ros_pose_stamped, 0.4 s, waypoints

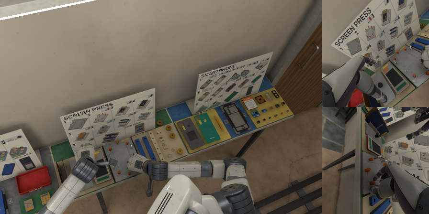R 439 -38 29, 32 -20 -93, 59 80 4, 9, tips 15 29 124, 16 65 126, 6 43 74, -10 40 66, -21 40 59. L 479 150 173, 0 0 -100, -99 17 0, 96, tips 15 12 123, 23 -106 124, 6 -106 125, -10 -41 67, -22 -39 64. Base. Camera -12 158 1404, 44 -27 -86, -40 -91 8
right_pose: {position: {x: 0.4390, y: -0.0377, z: 0.0285}, orientation: {x: 0.310, y: 0.931, z: -0.043, w: 0.186}}
right_gripper: {position: 0.0095}
right_thumb: {thumb_x: 0.0151, thumb_y: 0.0293, thumb_z: 0.1243}
right_index: {index_x: 0.0156, index_y: 0.0645, index_z: 0.1258}
right_middle: {middle_x: 0.0061, middle_y: 0.0431, middle_z: 0.0737}
right_ring: {ring_x: -0.0099, ring_y: 0.0404, ring_z: 0.0657}
right_little: {little_x: -0.0210, little_y: 0.0396, little_z: 0.0592}
left_pose: {position: {x: 0.4794, y: 0.1497, z: 0.1725}, orientation: {x: 0.644, y: -0.765, z: 0.000, w: 0.002}}
left_gripper: {position: 0.0960}
left_thumb: {thumb_x: 0.0151, thumb_y: 0.0123, thumb_z: 0.1230}
left_index: {index_x: 0.0232, index_y: -0.1055, index_z: 0.1243}
left_middle: {middle_x: 0.0059, middle_y: -0.1062, middle_z: 0.1253}
left_ring: {ring_x: -0.0096, ring_y: -0.0405, ring_z: 0.0669}
left_little: {little_x: -0.0217, little_y: -0.0388, little_z: 0.0640}
base: {forward: 0.0000, left: 0.0000, turn_left: 0.000}

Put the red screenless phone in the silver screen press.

right_pose: {position: {x: 0.4386, y: -0.0388, z: 0.0450}, orientation: {x: 0.310, y: 0.931, z: -0.043, w: 0.186}}
right_gripper: {position: 0.0097}
right_thumb: {thumb_x: 0.0151, thumb_y: 0.0294, thumb_z: 0.1243}
right_index: {index_x: 0.0149, index_y: 0.0651, index_z: 0.1257}
right_middle: {middle_x: 0.0063, middle_y: 0.0432, middle_z: 0.0736}
right_ring: {ring_x: -0.0099, ring_y: 0.0404, ring_z: 0.0650}
right_little: {little_x: -0.0208, little_y: 0.0396, little_z: 0.0592}
left_pose: {position: {x: 0.4830, y: 0.1454, z: 0.1546}, orientation: {x: 0.559, y: -0.829, z: 0.000, w: 0.001}}
left_gripper: {position: 0.0846}
left_thumb: {thumb_x: 0.0152, thumb_y: 0.0030, thumb_z: 0.1246}
left_index: {index_x: 0.0242, index_y: -0.0961, index_z: 0.1259}
left_middle: {middle_x: 0.0059, middle_y: -0.0989, middle_z: 0.1253}
left_ring: {ring_x: -0.0094, ring_y: -0.0406, ring_z: 0.0665}
left_little: {little_x: -0.0207, little_y: -0.0388, little_z: 0.0600}
base: {forward: 0.0000, left: -0.0001, turn_left: 0.000}
